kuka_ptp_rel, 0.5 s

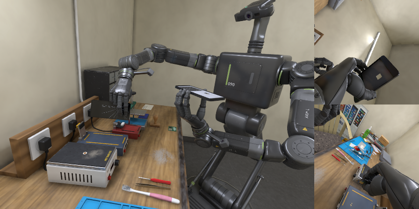R joints 103 42 -111 74 120 -39 -29, 619 -197 194, 7 6 -100, 66 74 9, 0, tips 15 39 124, 24 51 125, 6 53 125, -10 43 56, -22 42 51. L joints 44 18 -78 89 76 76 114, 469 25 315, 0 -5 100, -99 10 0, 70, tips 15 -3 125, 21 -88 126, 4 -88 125, -13 -87 122, -28 -84 109. Torso joints 280. Camera 905 340 431, -62 -72 -31, -78 62 9

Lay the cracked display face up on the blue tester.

R: PTP_REL {A1 -9.07, A2 -3.89, A3 3.85, A4 -12.99, A5 3.62, A6 -5.47, A7 -11.92}
L: PTP_REL {A1 -0.03, A2 0.17, A3 0.03, A4 0.27, A5 -0.01, A6 -0.02, A7 -0.08}
L: GRIP(54.6)
